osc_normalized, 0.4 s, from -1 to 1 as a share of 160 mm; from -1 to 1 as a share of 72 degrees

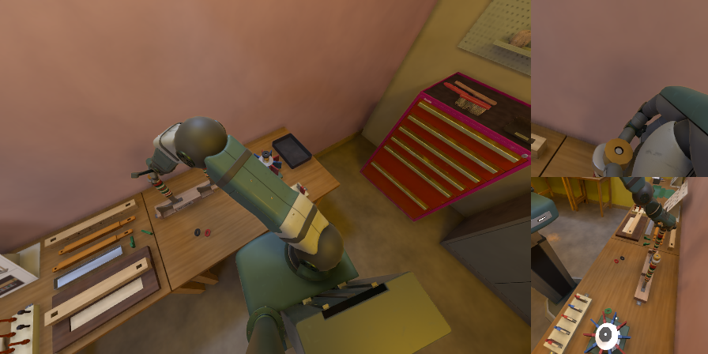R 576 474 291, -6 47 -88, 99 14 0, 12, tips 16 27 107, 17 65 108, 6 44 66. Base. Camera 5 149 978, 50 -18 -84, -33 -94 0

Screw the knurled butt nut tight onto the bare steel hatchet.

[0.004, -0.002, 0.003, -0.001, -0.002, -0.001, 0.77, -0.004, -0.029, 0.010, -0.007, 0.041, 0.014, 0.000, 0.000, 0.005, 0.000, 0.000, 0.000]
